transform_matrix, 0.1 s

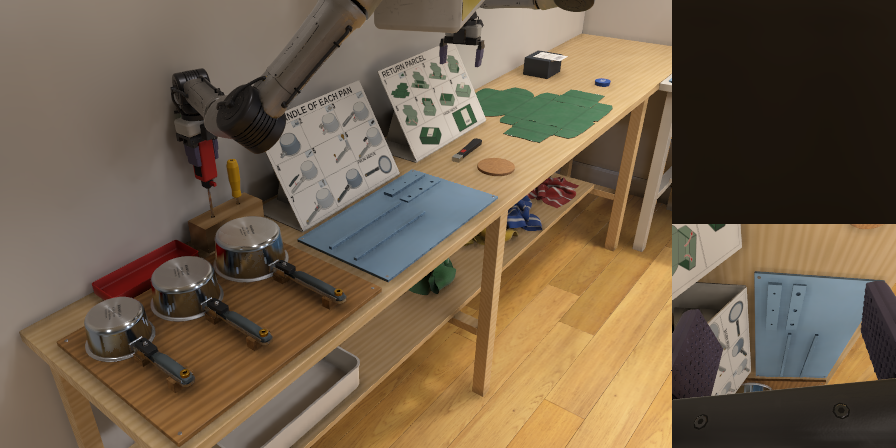R 29 -464 287, 1 14 -99, -100 6 0, 94. L 495 226 227, 1 -1 -100, -33 -95 1, 42. Base. Camera -350 1415 865, 34 -79 -51, -93 -37 -4
right matrix: -0.057 -0.998 0.009 0.029 -0.989 0.057 0.138 -0.464 -0.138 -0.001 -0.990 0.287; gripper: 0.094
left matrix: 0.945 -0.326 0.009 0.495 -0.326 -0.945 -0.009 0.226 0.011 0.005 -1.000 0.227; gripper: 0.042
base: 0.000 0.000 0.000

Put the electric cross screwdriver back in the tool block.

left matrix: 0.945 -0.326 0.009 0.495 -0.326 -0.945 -0.008 0.226 0.011 0.005 -1.000 0.223; gripper: 0.032
